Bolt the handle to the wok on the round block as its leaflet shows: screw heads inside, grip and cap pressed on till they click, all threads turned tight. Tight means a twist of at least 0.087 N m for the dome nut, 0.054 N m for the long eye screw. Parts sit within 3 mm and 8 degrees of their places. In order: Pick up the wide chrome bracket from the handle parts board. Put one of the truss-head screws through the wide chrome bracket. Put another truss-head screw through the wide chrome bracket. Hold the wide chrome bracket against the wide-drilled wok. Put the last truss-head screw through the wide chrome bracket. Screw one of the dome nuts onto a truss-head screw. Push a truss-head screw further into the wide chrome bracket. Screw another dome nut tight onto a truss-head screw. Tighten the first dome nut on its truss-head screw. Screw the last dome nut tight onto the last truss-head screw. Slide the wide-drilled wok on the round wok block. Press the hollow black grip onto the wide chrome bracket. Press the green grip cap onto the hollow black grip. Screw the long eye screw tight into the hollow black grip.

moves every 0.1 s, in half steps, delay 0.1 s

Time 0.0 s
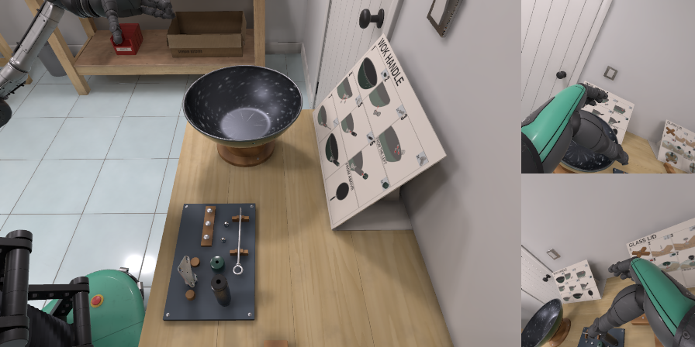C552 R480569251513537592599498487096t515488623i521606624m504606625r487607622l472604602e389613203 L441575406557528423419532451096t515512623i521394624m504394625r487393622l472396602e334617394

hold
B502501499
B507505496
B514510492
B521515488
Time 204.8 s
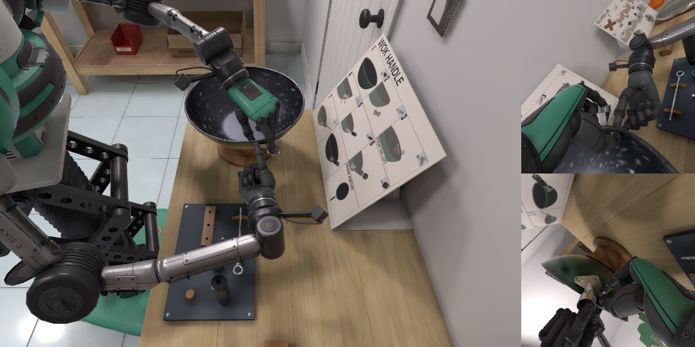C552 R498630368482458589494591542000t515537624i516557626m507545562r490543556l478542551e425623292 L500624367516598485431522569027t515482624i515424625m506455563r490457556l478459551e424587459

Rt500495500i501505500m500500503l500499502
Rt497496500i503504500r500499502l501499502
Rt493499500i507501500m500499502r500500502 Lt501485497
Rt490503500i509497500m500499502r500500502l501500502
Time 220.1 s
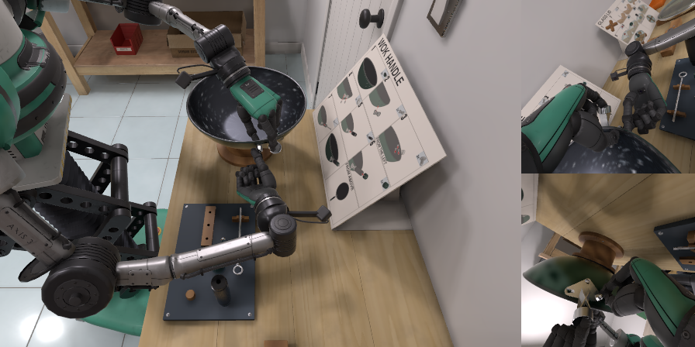C552 R497632368481458589471589536000t510546620i520547625m506544567r490541560l479540554e431621294 L501623367517597485431523569021t514477624i515427625m506455563r490457556l478459551e425587459

Rl500500501
Rm500500501
hold
Ri501499500
hold
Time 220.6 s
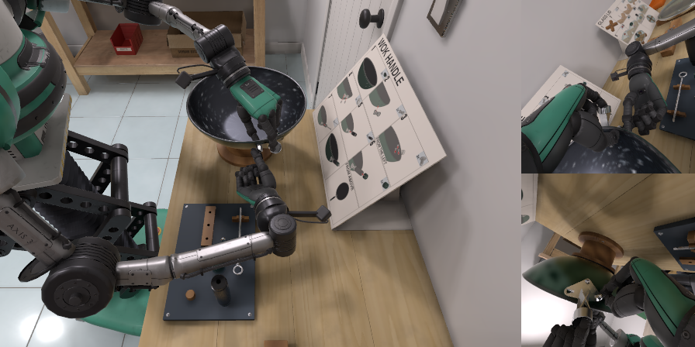C552 R497632368481458589471589536000t510545620i520546624m506544568r490541560l478540555e431621294 L501623367517597485431523569021t514477624i515427625m506455563r490457556l478459551e425587459

Rt502496501
hold
hold
Rt502503499i500494497r500500501
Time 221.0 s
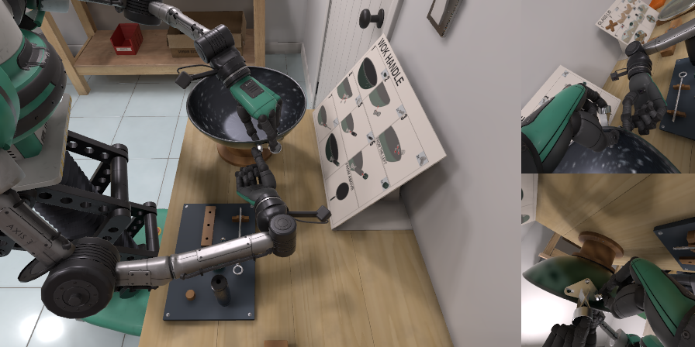C552 R497632368481458589471589536000t511542621i522548625m506544568r490541560l478540555e431621294 L501623367517597485431523569021t514477624i515427625m506455563r490457556l478459551e425587459

Rt503514494i502483492r500500501
Ri501482492 Lt501493499i501511498
R498502501t502503499i501493498m500499502r500500501l501500502 Lt500499500i500502500
R496506497t504489502i502513504m500499505r500500502l501499503 Lt500501500i500499500
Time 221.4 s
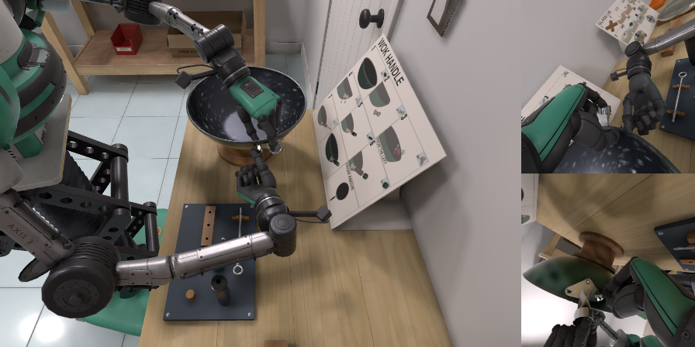C552 R497632368481458589471589536000t508545619i517546624m506544568r490541561l478540555e431621294 L501623367517597484431523569021t514477624i515426625m506455563r490457556l478459551e425587459

R497508490t503483503i501518504m500500506r500501503l501498503 Lt500502500i500499500
R500510482t502484502i498517503r500500502l500499503 Lt500503500i500499500
R504512480t501491502i498511501r500500502 Lt500503500i500499500
R505508482t502498501i499508500 Lt501510500i501493500m500501503r500501502l501501502
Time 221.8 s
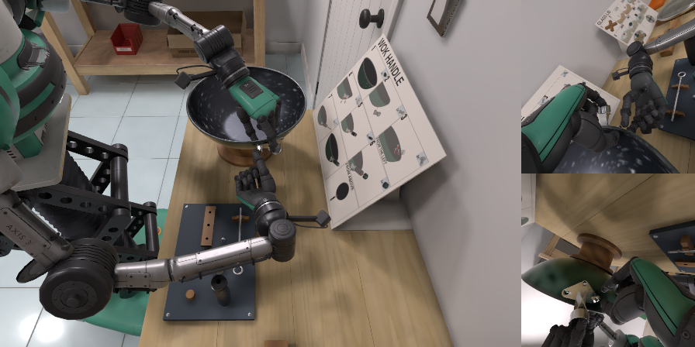C552 R497634366481458589471589536008t511529622i519559628m506544574r490541564l479538559e431620293 L500623367517597484431523569025t514479624i514423625m506455563r490457556l478459551e425587459

R506504488t502500501i498506499r500499501 Lt502518500i501486500m500501507r500503504l500501503
R504502494r500499501 Li501486499m500502507r500502506l501503504
R501500497t501501501 Lt500507500i500493500m500500506r500501503l501501505
Rt501501501i499501499 Li500501500m500500504r500500502
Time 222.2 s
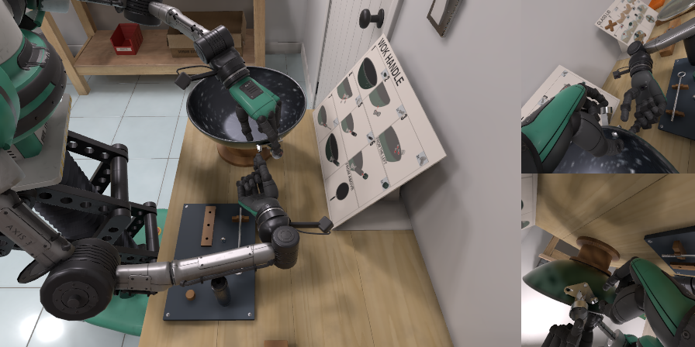C552 R498635364481458589471589536010t513529623i517564627m506544574r490540565l479539559e431620293 L500623367517597484431523569047t515495624i515409625m506457570r490460561l478461554e425587459

Rr500500501 Li500504500m500499503r500500502l500499503
Lt500499500i500503500m500500502l500500502
Rt501501500i499499499 Lr500500502l500500502
Lm500500501r500500502
L500490500r500500502
L500472500r500500502
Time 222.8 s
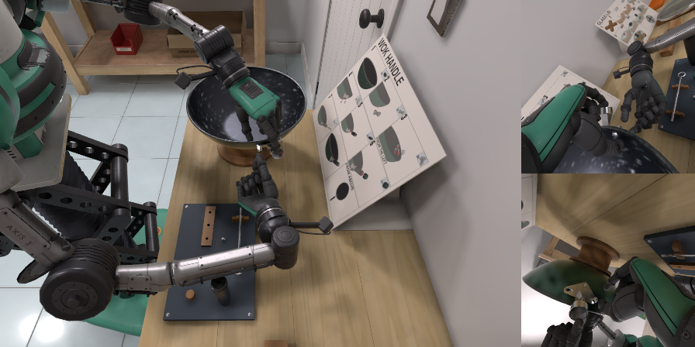C552 R498635364481458589471589536008t514530624i516563625m506544575r490540566l479539559e431620293 L500623367517597484431523569045t515494624i515412625m506457574r490460564l478461559e425587459

L500458504505500502500
L502458514517500507500
L505466524528500511500
L507478528533500513500
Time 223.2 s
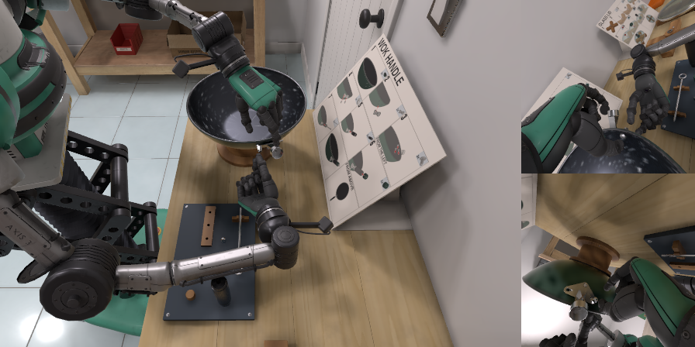C552 R497635364481458589471589536008t515530624i516563625m506544575r490540566l479539559e431620293 L501617368515598489431518570045t515494624i515412625m506456574r490460566l478461559e427583459

L506486531534500515500
L505488529534500515500
L505490529530500512500
L504492522525500510500
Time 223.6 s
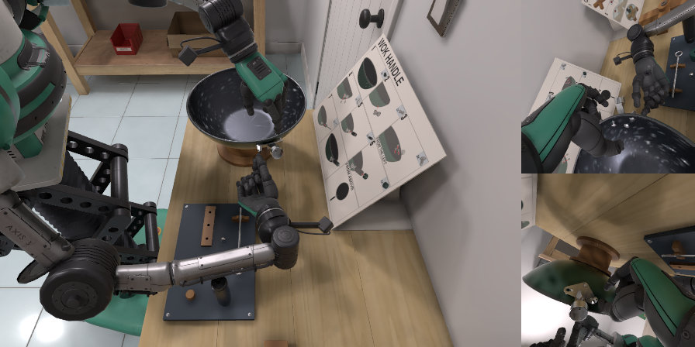C552 R498635364481458589471589536008t515530624i516563625m506544575r490540566l479539559e431620293 L502613376505599512430495571045t515494624i515412625m506456574r490460566l478461559e432574454

L502494514517500507500
L501496506
L501498502503500501500
hold
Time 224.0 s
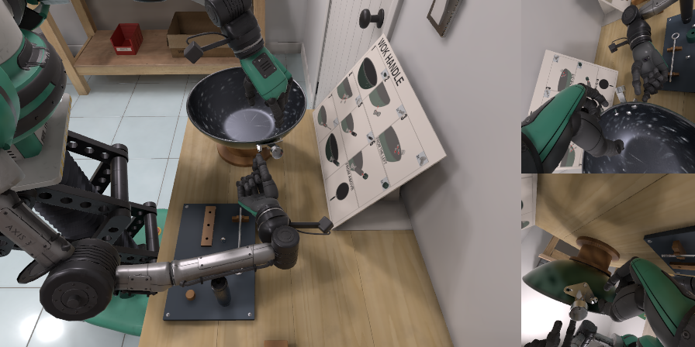C552 R498635364481458589471589536008t515530624i516563625m506544575r490540566l479539559e431620293 L502612379500597525431482570045t515494624i515412625m506456574r490460566l478461559e434570451

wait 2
Lt500503501i500496501
Lt500509501i500490500
Lt500515500i500485499
Lt500514498i500487498
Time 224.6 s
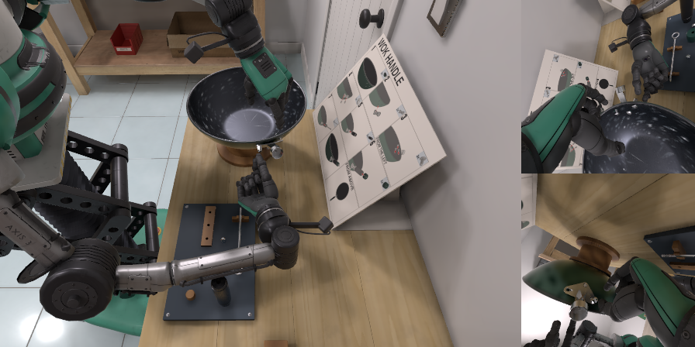C552 R498635364481458589471589536008t515530624i516563625m506544575r490540566l479539559e431620293 L502612379500597525431482570054t515500625i515405626m506456574r490460566l478461559e434570451

hold
hold
hold
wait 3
L499498503496494500500t500494501i500501500
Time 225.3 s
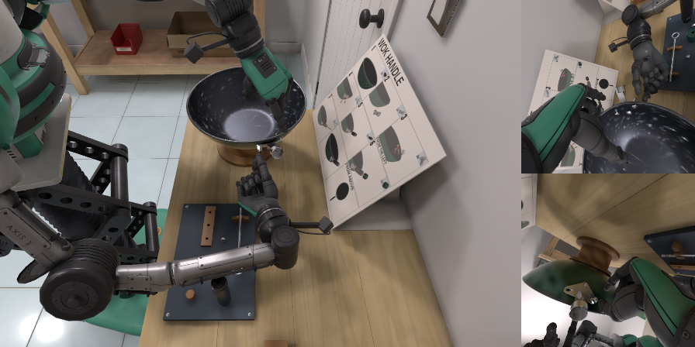C552 R498635364481458589471589536008t515530624i516563625m506544575r490540566l479539559e431620293 L502612379500597525431482570071t515512623i515395624m506456574r490460566l478461559e434570451

L499498507489488501500t500488501i500507501
L497498512483480502500t501485500i500511501
L498498514477474502500t500487494i500514498e483512530
L497500517474472501500t500487487i500514491e481514534
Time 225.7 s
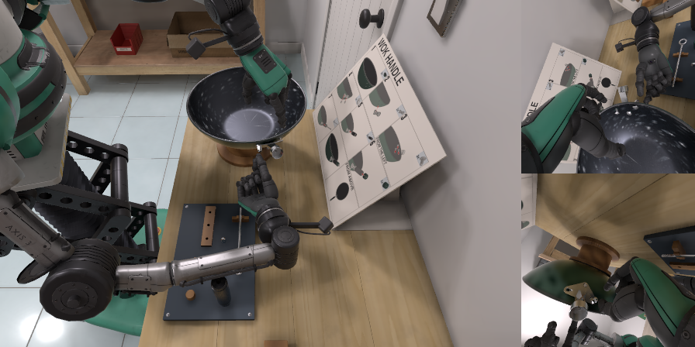C552 R498635364481458589471589536008t515530624i516563625m506544575r490540566l479539559e431620293 L502612381497599517424487563053t515498624i515404625m506456574r490460566l478461559e433571453

L497500517474472501500t500488484i500514484
L496500515474472501500t501490488i501511486
L498500514473472504500t501489493i501510491
L496500515473472504500t501490498i501510497
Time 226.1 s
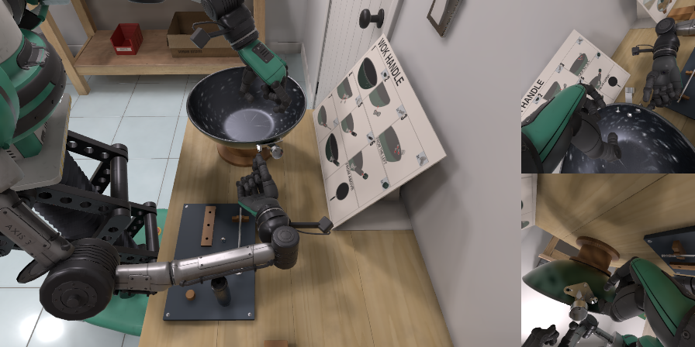C552 R498635364481458589471589536008t515530624i516563625m506544575r490540566l479539559e431620293 L501612383494600497412497548029t516483608i516422609m506456574r490460566l478461559e428575460

L497500517474472501500t501488499i501510499
L496502515474472501500t501492500i501507500
L496502515475472503500i501505500
L496502515475472503500t501498500i501504500
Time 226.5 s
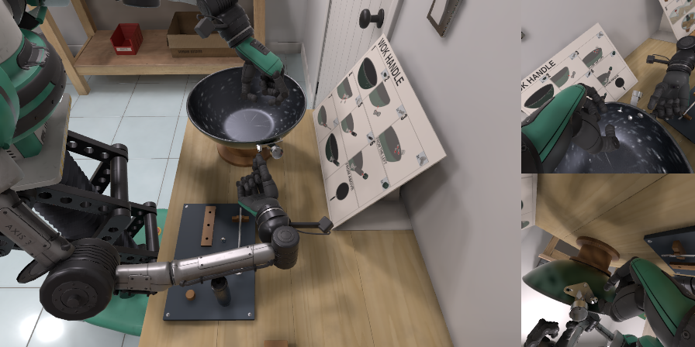C552 R498635364481458589471589536008t515530624i516563625m506544575r490540566l479539559e431620293 L500612386495597475404502527011t517471606i517434608m506456574r490460566l478461559e422581467

L496502515474472501500t499506499i500504499m500500499
L495504513474472501500t500504500i500502500m499500500
L496504511475472503500t500499500i499500500m500500501
L500508509475472503500t500496499i500503499m500500499r500500499e476520514
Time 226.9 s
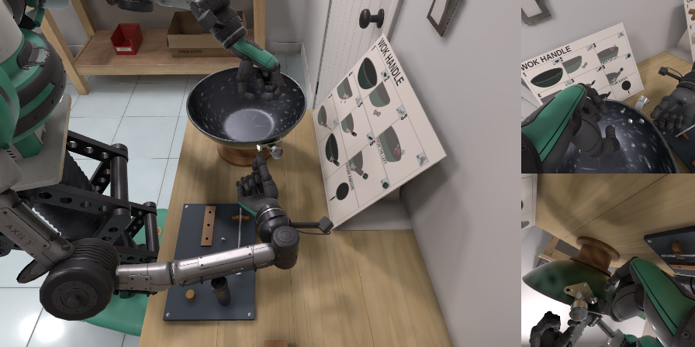C552 R498635364481458589471589536008t515530624i516563625m506544575r490540566l479539559e431620293 L500612388500591459400504509013t517474606i518437607m506457574r490460566l478461559e417585470

L501510506474472501500t500499500i500500501m501500500r500500501e477522511
L500514504474472501500t500499500i500501500r500500501
L502516504472472502500i500499501m500500501r500500501
L503516501475472503500
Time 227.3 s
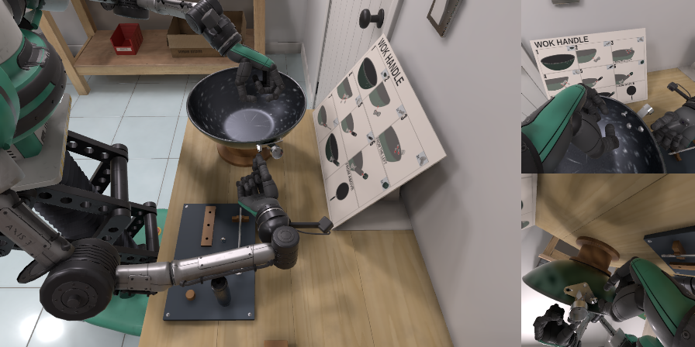C552 R498635364481458589471589536008t515530624i516563625m506544575r490540566l479539559e431620293 L501614388508582443401502488009t517471606i518437608m507457574r490460566l478461559e412590473

L503516501475472503500t500499500
L504516498474472501500
L502518499474470501500
L502518499474470501500
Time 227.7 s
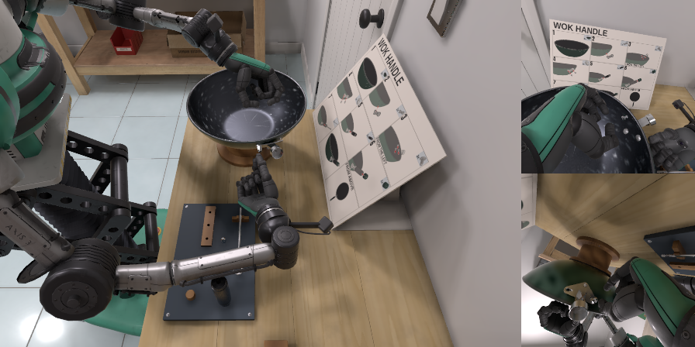C552 R498635364481458589471589536008t515530624i516563625m506544575r490540566l479539559e431620293 L502618388521569431406495466008t517469606i518437608m506457574r490460566l478461559e406599471

L502518499474472501500
L502516499474472501500
L502516499474472501500e480536481
L503518496475472503500e480536476
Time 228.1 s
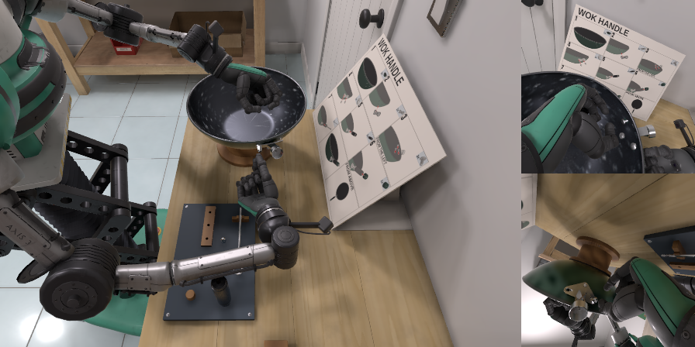C552 R498635364481458589471589536008t515530624i516563625m506544575r490540566l479539559e431620293 L503620388533558425414487451008t517469606i518437608m506457574r490460566l478461559e403605468

L503518496475472503500e480538472
L505520493477474502500e484536466
L509522487480478501500
L515518480489486501500
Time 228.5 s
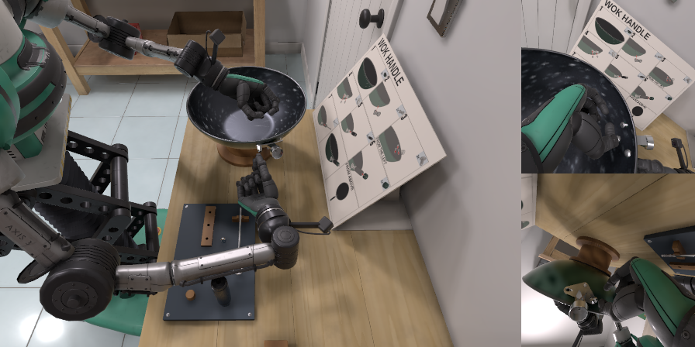C552 R497635364481458589471589536008t515530624i516563625m506544575r490540566l479539559e431620293 L504624386546545424424475439008t517469606i518437608m506457574r490460566l478461559e399613463

L513514476
L513510481
L509508487500500500500
hold
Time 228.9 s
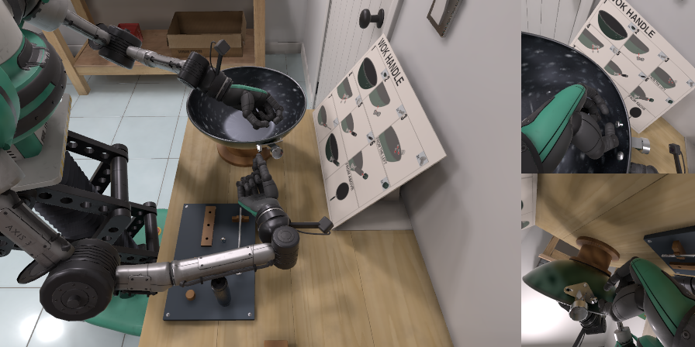C552 R498635364481458589471589536008t515530624i516563625m506544575r490540566l479539559e431620293 L507627382549543425427473437008t517469606i518437608m506457574r490460566l478461559e400616456

L501500497
hold
L500500500
hold
hold
hold
L500500500
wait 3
L499500498t500502500i499498499
L500502496
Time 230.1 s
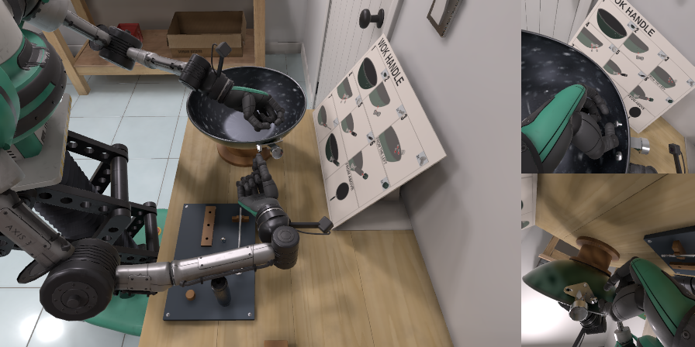C552 R498635364481458589471589536008t515530624i516563625m506544575r490540566l479539559e431620293 L508627382549543424427473437008t517469606i518437608m506457574r490460566l478461559e400616455

L502504490t500502500i500498500
L503504488
L505502487
L504502489499500498500
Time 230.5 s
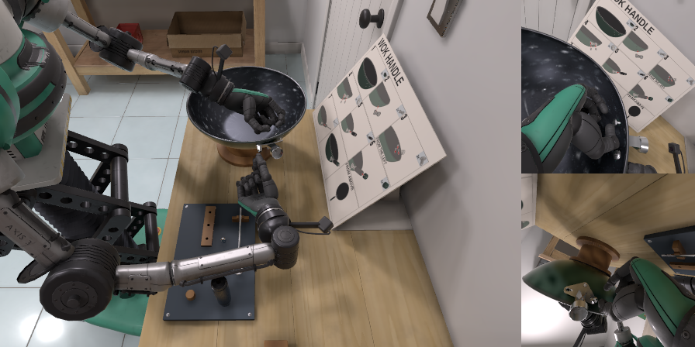C552 R498635364481458589471589536008t515530624i516563625m506544575r490540566l479539559e431620293 L508628380549543424427473437011t517471606i518435608m506457574r490460566l478461559e401617454

L503502492
L501504493
hold
L501500497
